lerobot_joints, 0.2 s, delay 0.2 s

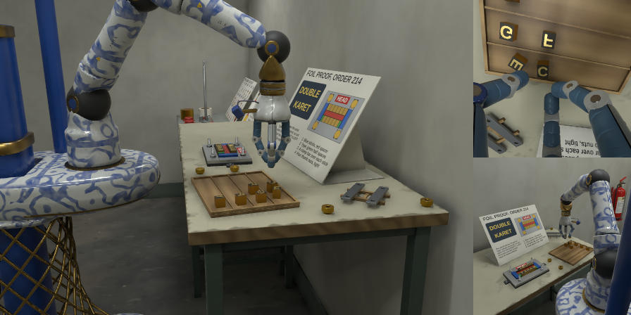R joints 39 32 17 89 -10 61 -97, 505 -225 89, -2 1 -100, 20 98 0, 20, tips 0 -38 147, 7 4 147, -7 4 147. Torso joints 507. Base. Camera 291 -1189 359, 13 96 -26, 99 -14 -2
{"j1.pos": 39.0, "j2.pos": 32.4, "j3.pos": 17.3, "j4.pos": 89.4, "j5.pos": -10.5, "j6.pos": 60.8, "j7.pos": -97.3, "grip.pos": 14, "thumb_x.pos": 0.0, "thumb_y.pos": -37.7, "thumb_z.pos": 146.8, "index_x.pos": 7.2, "index_y.pos": 3.5, "index_z.pos": 146.8, "middle_x.pos": -7.4, "middle_y.pos": 3.6, "middle_z.pos": 147.3, "t1.pos": 507.0, "forward.pos": 0.0, "left.pos": 0.0, "turn_left.pos": 0.0}

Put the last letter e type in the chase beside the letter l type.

{"j1.pos": 40.1, "j2.pos": 38.0, "j3.pos": 14.7, "j4.pos": 85.1, "j5.pos": -10.6, "j6.pos": 58.8, "j7.pos": -94.5, "grip.pos": 13, "thumb_x.pos": 0.0, "thumb_y.pos": -38.3, "thumb_z.pos": 146.7, "index_x.pos": 6.3, "index_y.pos": 3.4, "index_z.pos": 146.5, "middle_x.pos": -6.3, "middle_y.pos": 2.7, "middle_z.pos": 146.7, "t1.pos": 507.0, "forward.pos": -0.1, "left.pos": 0.1, "turn_left.pos": 0.0}
